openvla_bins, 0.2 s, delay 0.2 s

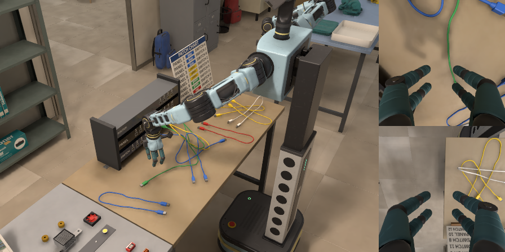R 425 -371 2179, 0 81 59, -53 50 -69, 37, tips 19 -27 131, 19 27 131, -19 27 131, -19 -27 131. L -155 152 1721, 1 81 59, 45 53 -72, 38, tips 18 27 131, 19 -27 131, -19 -27 131, -19 27 131. Base. Camera 1219, 0 -81 -59

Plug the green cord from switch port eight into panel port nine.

128 128 128 128 128 128 86 128 128 128 128 128 128 128 128 128 128 128 128 124 137 126 128 127 127 86 128 128 128 128 128 128 128 128 128 128 128 128 128 128 128
